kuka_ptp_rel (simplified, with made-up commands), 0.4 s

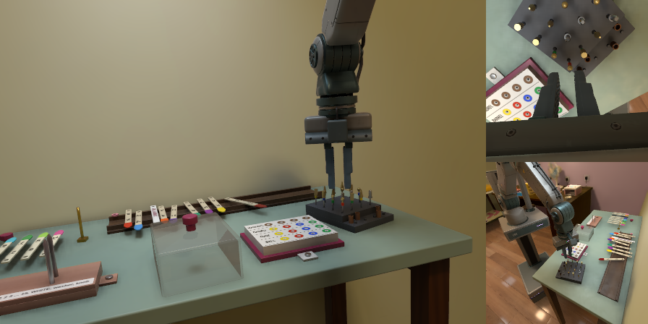R joints -8 42 4 91 -4 47 20, 612 108 84, 0 0 -100, -11 -99 0, 16. Torso joints 560. Camera -25 176 232, 97 16 -16, 15 -99 -8

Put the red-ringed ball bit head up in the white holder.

PTP_REL {A1 -0.07, A2 1.30, A3 -0.11, A4 0.16, A5 -0.07, A6 -1.44, A7 0.05}
